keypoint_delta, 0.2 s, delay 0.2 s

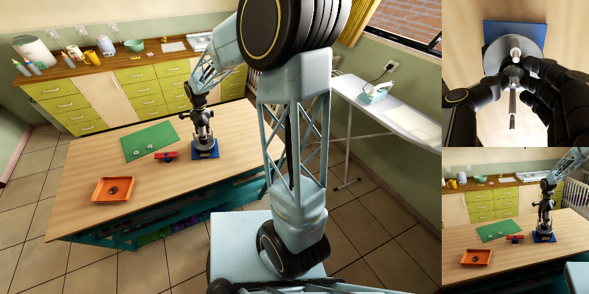R -101 637 584, 0 100 1, -12 -1 99, 15, tips 0 -21 175, 30 19 178, 0 17 176, -30 19 178. Camera 784, 0 79 61, 100 0 0

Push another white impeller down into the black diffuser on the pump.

R501508500501499485498499511t500494501i500504500m500510504r500505500
